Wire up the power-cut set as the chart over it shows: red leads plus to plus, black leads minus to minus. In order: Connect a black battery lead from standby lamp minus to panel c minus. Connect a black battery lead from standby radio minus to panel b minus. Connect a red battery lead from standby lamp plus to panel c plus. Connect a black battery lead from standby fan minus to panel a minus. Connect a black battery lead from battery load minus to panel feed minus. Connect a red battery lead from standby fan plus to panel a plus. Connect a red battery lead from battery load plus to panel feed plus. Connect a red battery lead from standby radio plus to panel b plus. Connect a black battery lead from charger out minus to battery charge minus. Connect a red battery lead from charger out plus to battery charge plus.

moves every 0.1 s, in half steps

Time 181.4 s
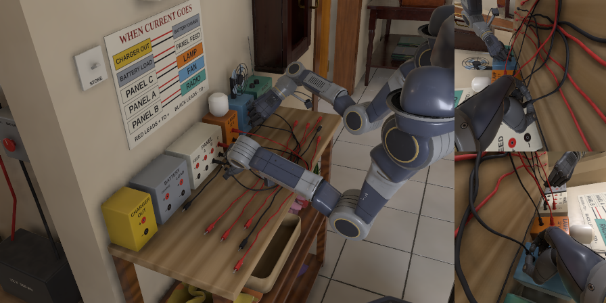C533 R513688589445577532449500414001t519535607i519557607m506546563r490543556l478542551e595661537 L489690514444578529454500411000t516464606i520443609m507454561r490457555l478458550e564671438

L506536495
L503520496
Rt501520487i504484490 L501512497t503490495
L501508497
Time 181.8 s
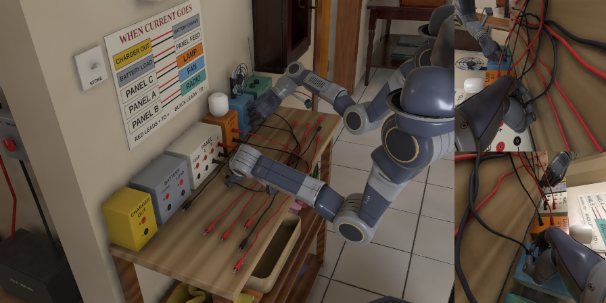C533 R513688589445577532449500414001t519535607i519557607m506546563r490543556l478542551e595661537 L490696514444578529454500411000t516464606i518443609m507454562r490457555l478458550e565672436

R500498500 Lt504488494i503513492
Lt504486493i503514491
Lt504484491i504516489
Lt504482490i504518488
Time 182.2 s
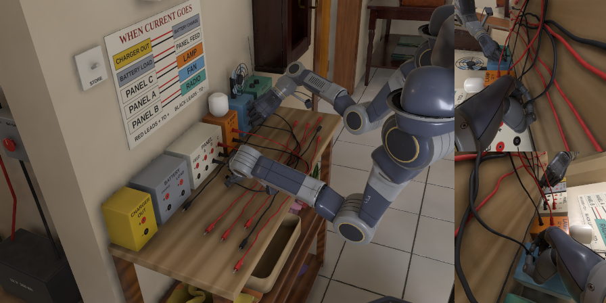C533 R513688589445577532449500414001t519535607i519557607m506546563r490543556l478542551e595661537 L490696514444578529454500411000t516464606i518443609m507454562r490457555l478458550e565672436

Lt505480488i505519486
L501506497t503486492i503514491
Lt501497498i501504498
Lt500501500i500499500
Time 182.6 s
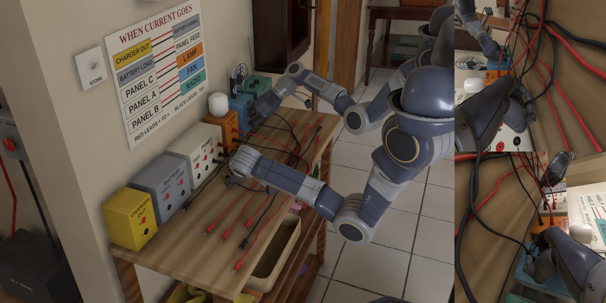C533 R513688589445577532449500414001t519535607i519557607m506546563r490543556l478542551e595661537 L490696514444578529454500411000t515464606i519443609m507454562r490457555l478458550e565672436

Lt500503501i499497500
Lt500504501i499496500
Lt500504501
Li499496501
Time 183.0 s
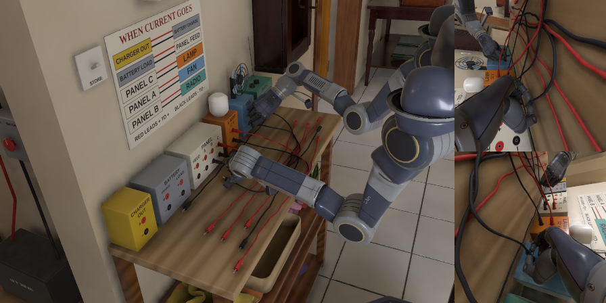C533 R513688589445577532449500414001t519535607i519557607m506546563r490543556l478542551e595661537 L490696513444578529454500411006t515469607i518441607m507454562r490457555l478458550e565672436

Lt500500499
Lt500498499i499496502
Li499496502
L500504500i499496503
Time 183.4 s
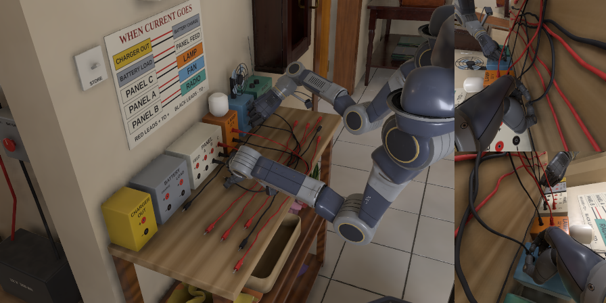C533 R513688589445577532449500414001t519535607i519557607m506546563r490543556l478542551e595661537 L490696513444578529454500411006t515468606i518440607m507454562r490457555l478458550e565672436

Li499496503
Rt501520486 L500506500i499495503
Li499495503
hold
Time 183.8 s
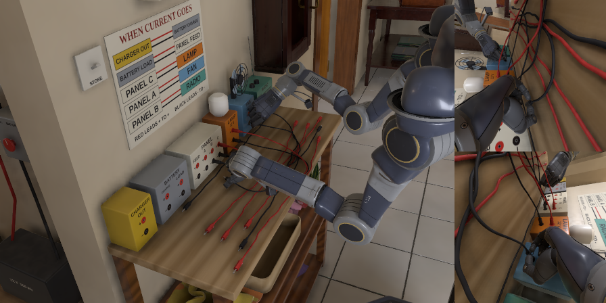C533 R513688589445577533449500414001t519535607i519557607m506546563r490543556l478542551e595661537 L490696513444578529454500411005t515468606i518440607m507454562r490457555l478458550e565672436

Li499495504
Li499494504
Lt502496501i500503502m499502512r500503511l501503509
Li500504501
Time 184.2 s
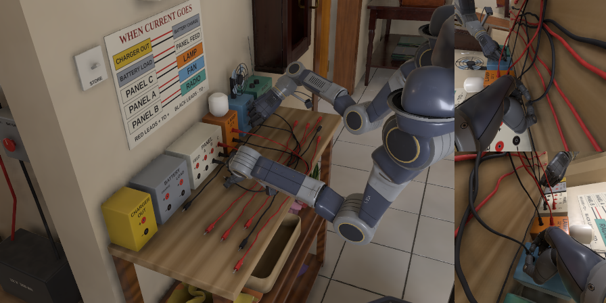C533 R513688589445577533449500414001t519535607i519557607m506546563r490543556l478542551e594661537 L490696513444578529454500411004t515467606i518440608m507456565r490458557l478459552e565672436

Lt502496500i501505500
Lt502496497i501504498m500500502r500500502
Lt502488492i502511493m500500498r500500497l500500498
Lt503482488i504517488m500500497
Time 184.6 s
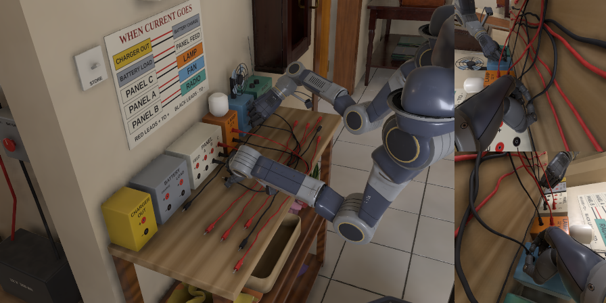C533 R513688589445577532449500414001t519535607i519557607m506546563r490543556l478542551e595661537 L490696514444578529454500411001t517465606i518442607m506457573r490460565l479461559e565672436

Lt503482489m500500497r500500497l501500497
Lt503481489i504518488m500500497r500500497l501499498
Lm500500497l501499498
Li504519488m500500497r500500497l500500498
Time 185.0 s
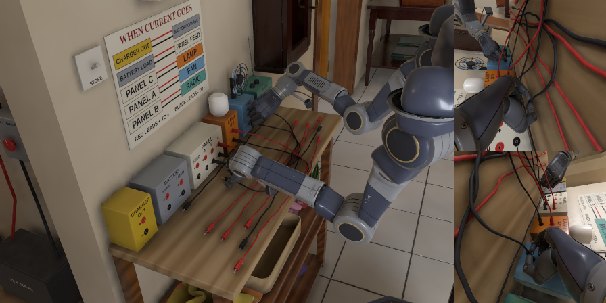C533 R513688589445577532449500414001t519535607i519557607m506546563r490543556l478542551e595661537 L490696514444578529454500411001t517465606i518441607m506457569r490460561l479460555e565672436

L499504498m500500497r500500497l500500498
L499490498
L496474497m500500497r500499497l500499498
L494452501t501483490i503516489m500500497l500499498e489488522
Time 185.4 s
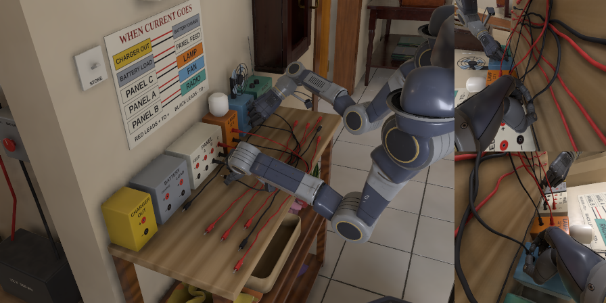C533 R513688589445577532449500414001t519535607i519557607m506546563r490543556l478542551e595661537 L489692514444578529454500411000t518465606i519442608m506457565r490459558l479459553e564671437

L490448503t501488493i502512492r500499498l500499498
L481464510t500492496i501509495m500499498r500499498l500499498
L471488513
L472506515m500499499r499498499
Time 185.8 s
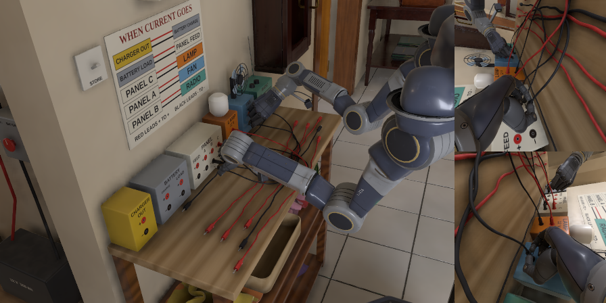C533 R512688590445577532449500414001t518535607i518557607m506546563r490543556l478542551e595661537 L484687516444578529454500411001t517465606i518442608m506456563r490458556l478458550e560668442

Rt501520485 L477514512i502509494
L483512507
L490508503
L496502502
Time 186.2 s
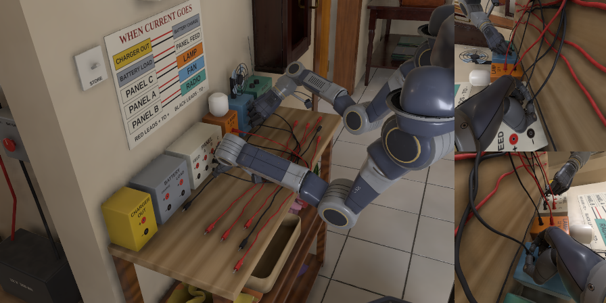C533 R512688590445577533449500414001t518535607i518558607m506546563r490543556l478542551e595661537 L481689518444578529454500411001t517465606i518442608m506455562r490457555l478458550e558666443

hold
hold
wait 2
L498494496497494495500
L495492496495488491500
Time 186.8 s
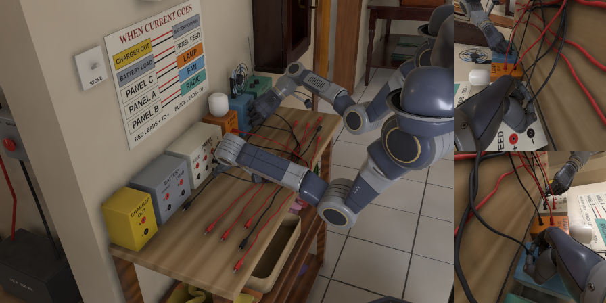C533 R512688590445577533449500414001t518535607i518558607m506546563r490543556l478542551e595661537 L480689518445579527456500410001t517465606i518442608m506455562r490457555l478458550e557666444

L494494501497490495500
L496500505
L496502505
L495502503
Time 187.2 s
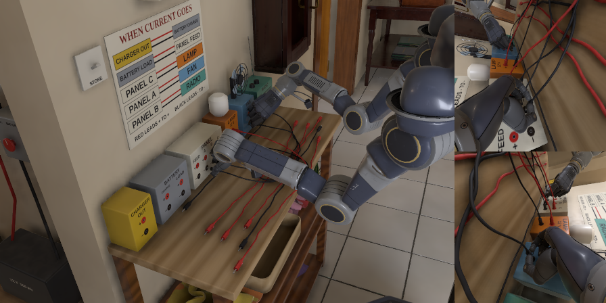C533 R512688590445577532449500414001t518535607i518558607m506546563r490543556l478542551e595661537 L479689519446581524459499409001t517465606i518442608m506455562r490457555l478458550e556665445

L494500501
L496498500
L496496500
Rt500518486i503485491 Li502510493
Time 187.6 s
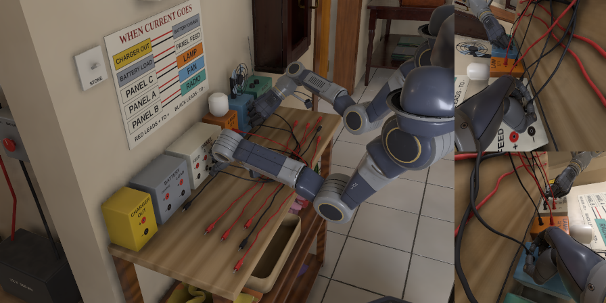C533 R513688590445577533449500414001t518535607i518558607m506546563r490543556l478542551e595661537 L478689519446581524459499409001t517465606i518442608m506455562r490457555l478458550e555664446

Rt499514489i502489494m500500499r499501499l500500499 Lt500489494i502512492
Rt499513491i502489495 Lt501487493i503514491
Rt501515490i503487493 Lt501485492i503515490
Rt502516489i503485491l501500500 Lt501483490i504517488
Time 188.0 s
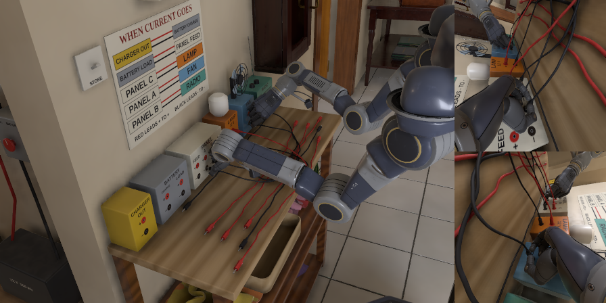C533 R513688589445577532449500414001t516536605i518558608m506546562r489544555l478542550e595661537 L478689519446581524459499409001t517465606i519442608m506455562r490457555l478458550e555664446

R500498500503500501500t503518487i504482488m500500501 Lt502481489i504519486
R497498499506502508500 L497498499505500509500
R496500497510502515500t503520487i504480488 L496498500509500518500t502481489
R494498501513500520500 L492498502512498523500
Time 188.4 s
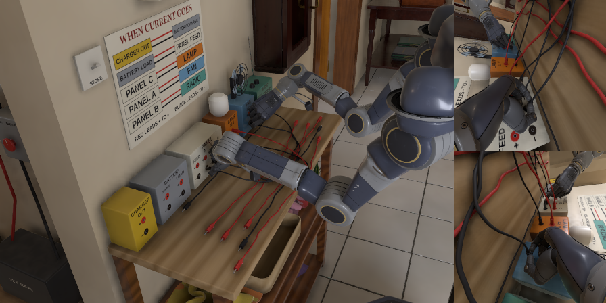C533 R512688589441572536449500414001t517536605i518558608m506546563r489544555l478542550e596663535 L478689520441576526459500409001t517465606i519442608m506455562r490457555l478458550e557666444

R490496503512500519500 L490496503509498522500
R487496505507500512500 L488496502506500515500
R483498507503500505500 L482496505
R481500508 L480496504
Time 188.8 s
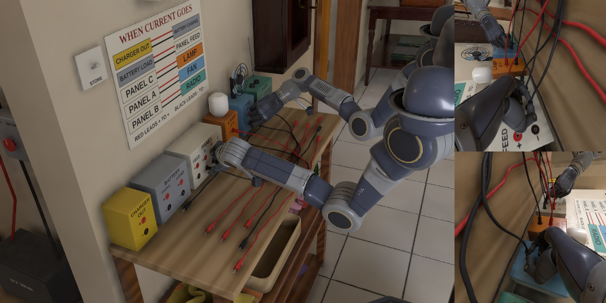C533 R511687590435565539449500414000t517537605i518557608m506546563r489544555l478542550e597664533 L477688520434569529459499409001t517465606i519442607m506455562r490457555l478458550e559667442

R480500508 L478496505
R481502508 L480498504
R493506504t503513494i503486491r500499500
Rt503510496i502489495m500499501r500499501l500499501 Lt502480487i503517489
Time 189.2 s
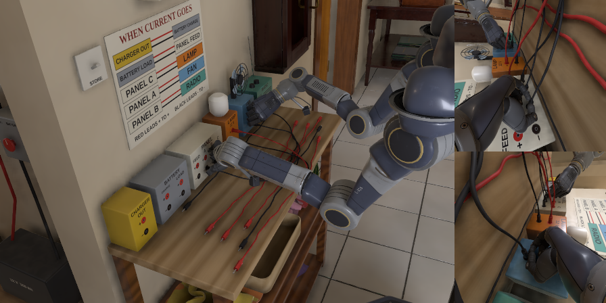C533 R509687591434564539449500414000t517543602i520552605m506546563r490544555l478542550e596663534 L475688521434569530459499409001t518465606i519443607m506455562r490457555l478458550e558667443

Rt503507497i502491496r500499502l500499502
R499506503t502505498i501493497m500499502r500499502l501499503 L488498499
R503506501t502502500i501496499m500500503r500499503 L493500499
R503508501t501499501i500498500m500500504r500499503l501499503
